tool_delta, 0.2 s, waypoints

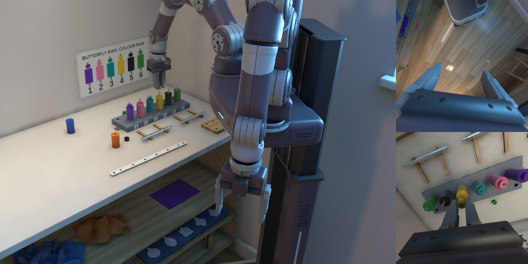R -145 759 1794, 0 100 0, -80 0 -60, 20. L 125 665 824, 0 100 1, 95 0 -31, 94. Base. Camera 1704, 2 48 88, 100 -4 0

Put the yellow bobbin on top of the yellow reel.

R500500515500500500492 L500500500501500500500 B500500501
